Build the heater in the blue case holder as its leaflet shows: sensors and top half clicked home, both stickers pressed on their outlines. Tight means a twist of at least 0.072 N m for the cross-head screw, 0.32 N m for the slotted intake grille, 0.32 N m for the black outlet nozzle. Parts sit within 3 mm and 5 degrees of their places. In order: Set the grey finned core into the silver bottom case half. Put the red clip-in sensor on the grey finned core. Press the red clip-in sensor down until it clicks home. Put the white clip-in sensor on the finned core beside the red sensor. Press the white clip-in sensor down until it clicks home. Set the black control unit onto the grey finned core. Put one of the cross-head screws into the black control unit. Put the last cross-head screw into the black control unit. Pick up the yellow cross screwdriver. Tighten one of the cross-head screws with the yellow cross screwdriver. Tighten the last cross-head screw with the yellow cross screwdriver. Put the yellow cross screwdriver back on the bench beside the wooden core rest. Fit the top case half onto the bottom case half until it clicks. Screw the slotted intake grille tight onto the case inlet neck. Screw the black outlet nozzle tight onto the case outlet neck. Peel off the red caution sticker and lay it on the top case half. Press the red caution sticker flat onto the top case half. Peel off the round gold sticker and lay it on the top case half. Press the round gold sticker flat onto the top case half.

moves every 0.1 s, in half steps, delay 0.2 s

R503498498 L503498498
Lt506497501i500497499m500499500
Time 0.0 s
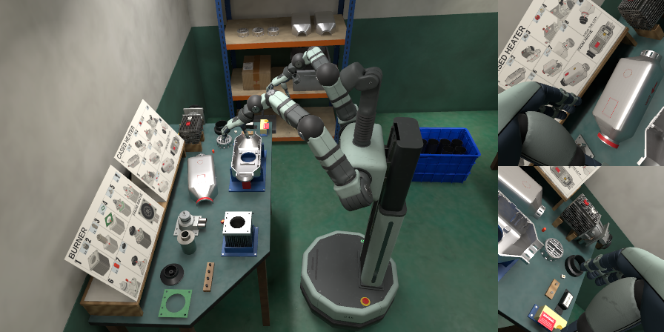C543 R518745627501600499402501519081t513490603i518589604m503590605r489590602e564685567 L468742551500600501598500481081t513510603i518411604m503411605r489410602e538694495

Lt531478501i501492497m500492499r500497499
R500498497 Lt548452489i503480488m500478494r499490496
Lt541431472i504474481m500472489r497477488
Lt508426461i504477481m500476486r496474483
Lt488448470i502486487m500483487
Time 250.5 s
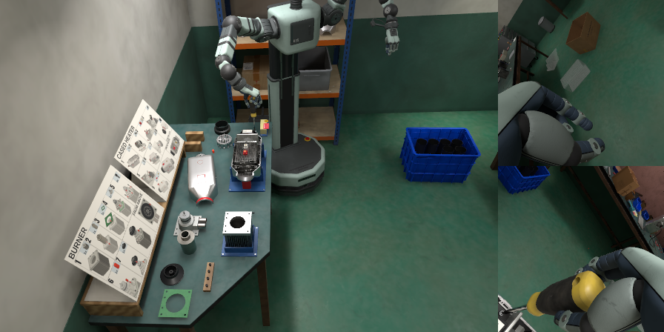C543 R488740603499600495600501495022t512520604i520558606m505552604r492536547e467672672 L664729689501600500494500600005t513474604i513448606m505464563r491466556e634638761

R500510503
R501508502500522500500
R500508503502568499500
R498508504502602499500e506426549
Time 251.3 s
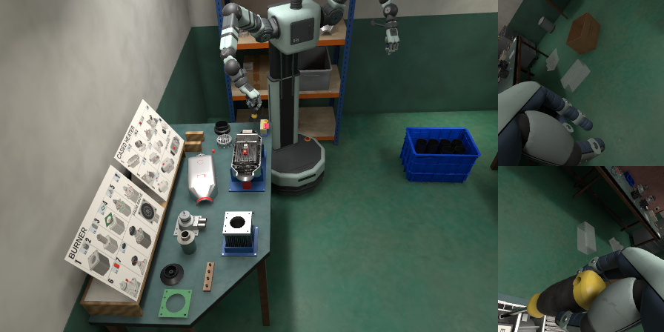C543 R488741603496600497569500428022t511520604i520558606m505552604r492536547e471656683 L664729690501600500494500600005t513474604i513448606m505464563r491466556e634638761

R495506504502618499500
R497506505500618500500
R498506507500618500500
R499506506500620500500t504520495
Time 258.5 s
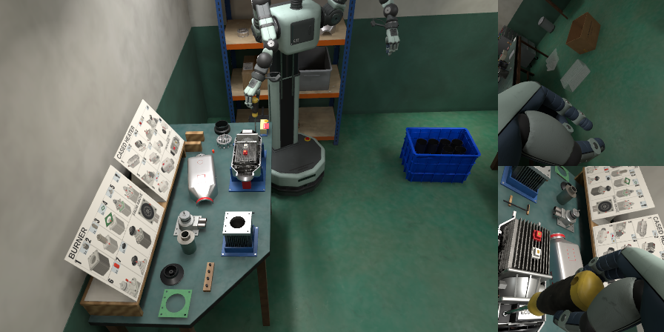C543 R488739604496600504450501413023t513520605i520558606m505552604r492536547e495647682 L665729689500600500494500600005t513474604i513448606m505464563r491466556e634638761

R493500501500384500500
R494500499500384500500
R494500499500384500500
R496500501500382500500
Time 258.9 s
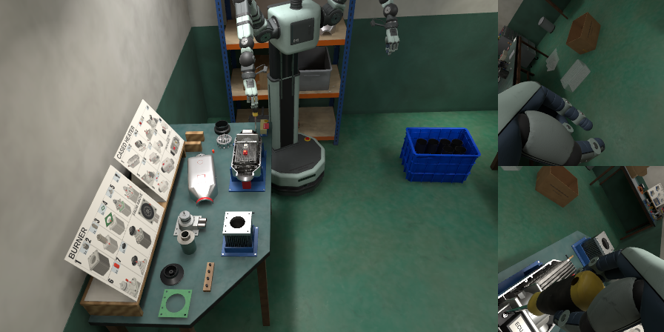C543 R488739604495600499534501406023t513520605i520558606m505552604r492536547e475651685 L664729689501600500494500600005t513474604i513448606m505464563r491466556e634638761

R496500501498382501500
R497500502500384503500
R495502504501410502500
R494502505501456502500
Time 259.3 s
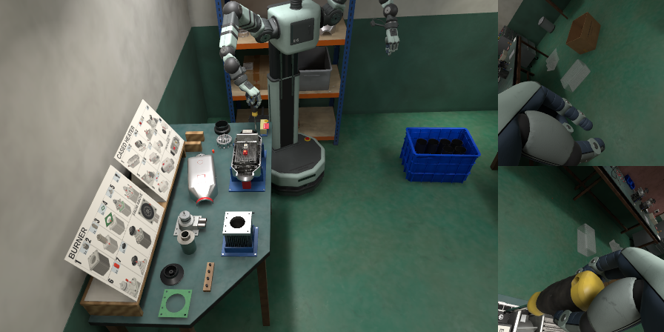C543 R488739603498600494594500466023t513520605i520558606m505552604r492536547e468666676 L664729689501600500494500600005t513474604i513448606m505464563r491466556e634638761

Rt501521494
hold
hold
hold
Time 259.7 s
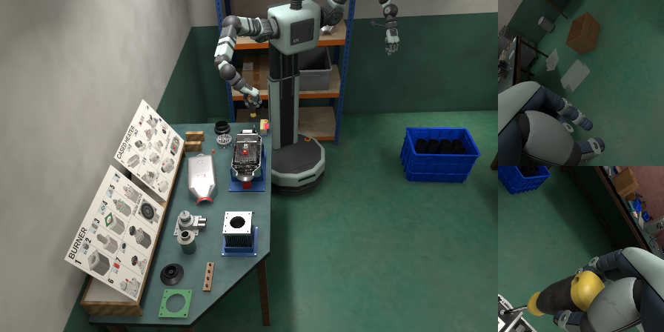C543 R487740603499600495600501496022t512520604i520558606m505552604r492536547e467672673 L664729689501600500494500600005t513474604i513448606m505464563r491466556e634638761

R501502502
R501504502
R501504502
R502506503
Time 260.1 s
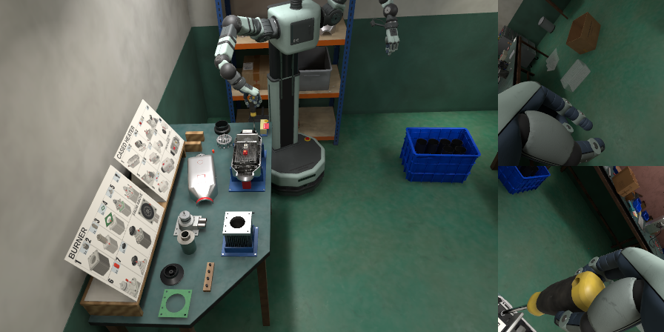C543 R487740604499600495600501495022t512520604i520558606m505552604r492536547e467672672 L664729689501600500494500600005t513474604i513448606m505464563r491466556e634638761

R501508504
R501510504500508500500
R502508503500548500500
R500508503502592499500
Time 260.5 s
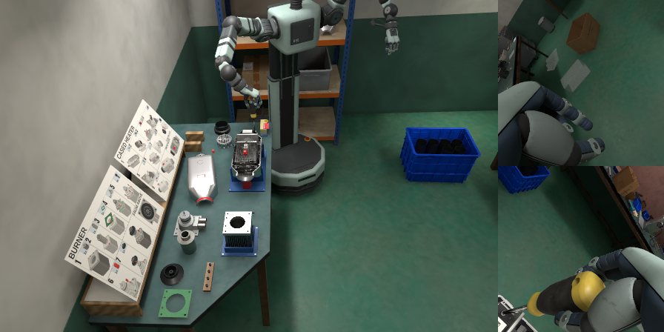C543 R487741603499600494600501494022t512520604i520558606m505552604r492536547e468672672 L664729689501600500494500600005t513474604i513448606m505464563r491466556e634638761

R495508504502614499500e515422552
R494506505500618500500e523432545
R495506507500618500500t505520494m500496499
R497506505502618499500
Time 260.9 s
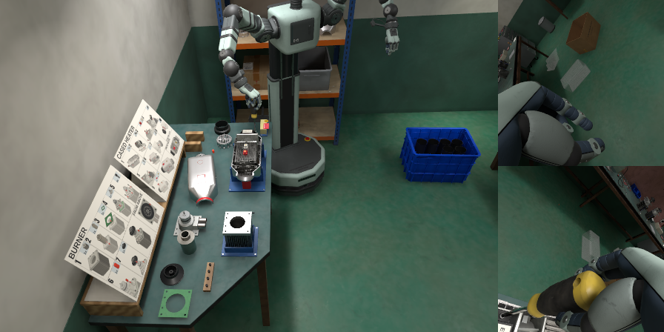C543 R488742603497600496575500434022t510520604i520557605m505552604r492536547e471656682 L664729689501600500494500600005t513474604i513448606m505464563r491466556e634638761

R498506504502618499500
R498506504500618500500
R498506504500618500500
R498506504500620500500
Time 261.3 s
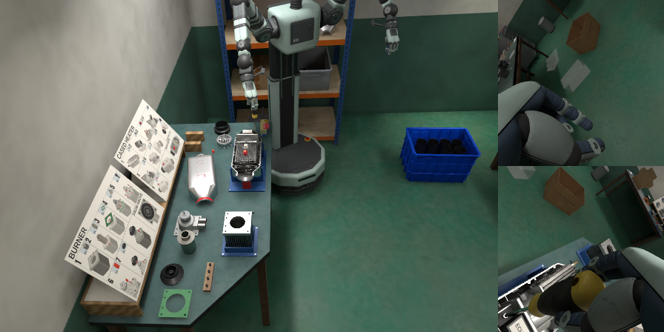C543 R487742604495600501498501400022t512520604i520558605m505552604r492536547e487648683 L664729689501600500494500600005t513474604i513448606m505464563r491466556e634638761

R500506503500620500500
R500506503500618500500
R500506503502618499500
R499504506502616499500
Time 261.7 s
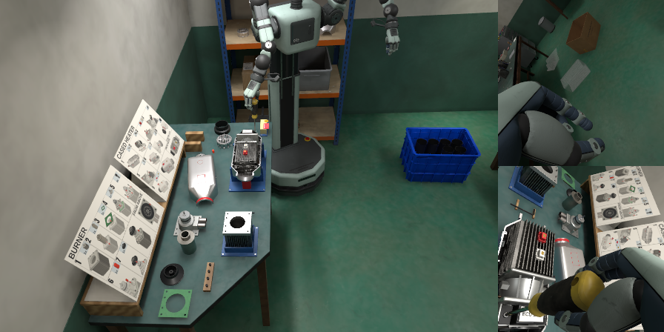C543 R487742604497600504422500437022t512520604i520558606m505552604r492536547e507654674 L665730689501600500494500600005t513474604i513448606m505464563r491466556e634638761

R499506506502606499500
R501506504500592500500
R504502502499574498500e541610462
R507492502499542498500
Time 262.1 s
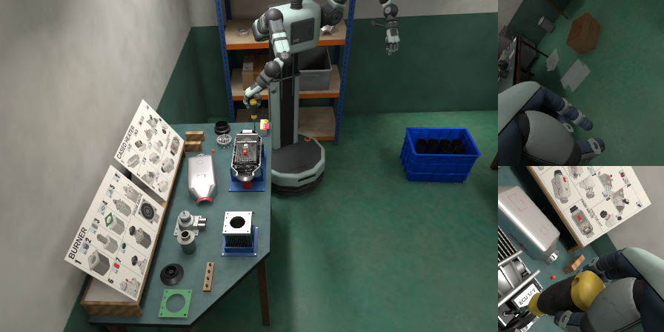C543 R487742605501600505401500513022t512520604i520558605m505552604r492536547e519675663 L665730689501600500494500600005t513474604i513448606m505464563r491466556e634638761

R501482504500504500500e510500503
R495484507500458500500e489434521
R495490507500426500500e469402538
R498494504500406500500
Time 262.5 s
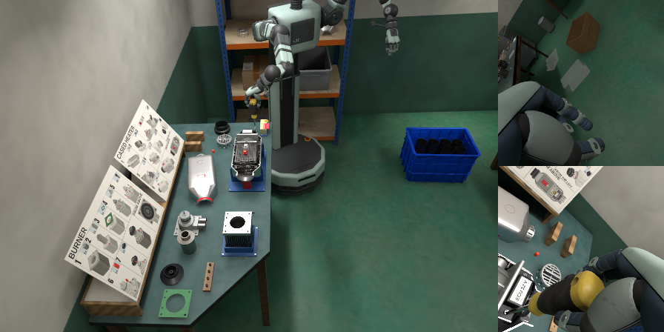C543 R487740604502600505405500532022t512520604i520558606m505552604r492536547e521675663 L665730689501600500494500600005t513474604i513448606m505464563r491466556e634638761

R498496501498392501500
R500500500498384501500
R500500500498384501500
R496500501500384500500
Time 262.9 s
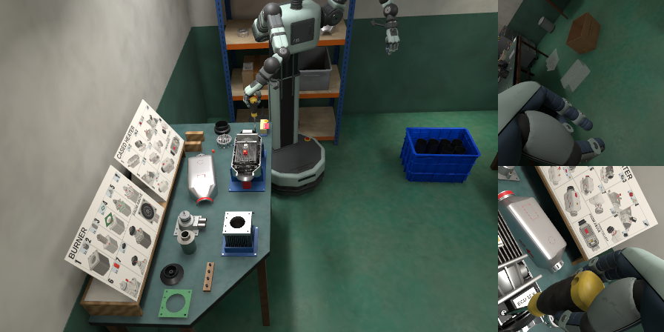C543 R487739605498600506408501460022t512520604i520558606m505552604r492536547e509654675 L665729689501600500494500600005t513474604i513448606m505464563r491466556e634638761

R496500501500384500500
R496498501500384500500
R493498501498384501500
R493500501498384501500
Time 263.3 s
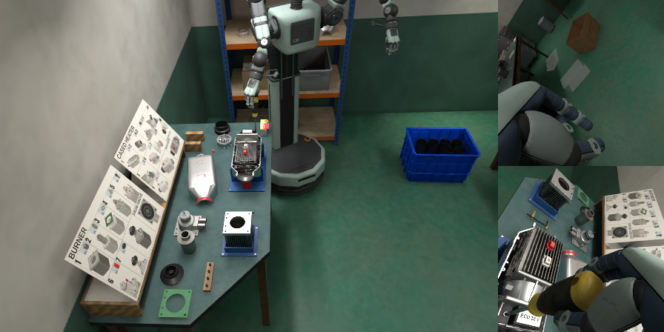C543 R488740604495600503472501404022t512520604i520558606m505552604r492536547e489647684 L665729689500600500494500600005t513474604i513448606m505464563r491466556e634638761

R494500499500384500500
R496500498500384500500
R496502501500384500500
R497502502501382502500
